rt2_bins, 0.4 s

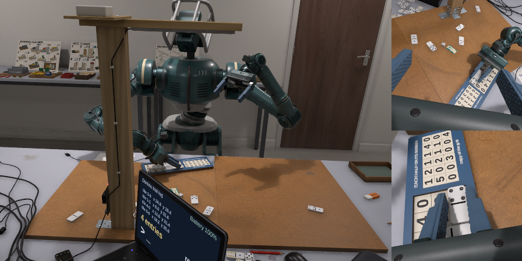R 386 -31 32, -27 76 -60, 94 33 0, 24. L 370 167 334, 62 -57 -55, -66 -75 4, 110. Base. Camera 1583 71 646, -93 -2 -36, -3 100 3

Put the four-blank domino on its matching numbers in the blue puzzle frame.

0 129 128 127 128 128 128 164 128 128 128 128 128 128 0 128 128 128
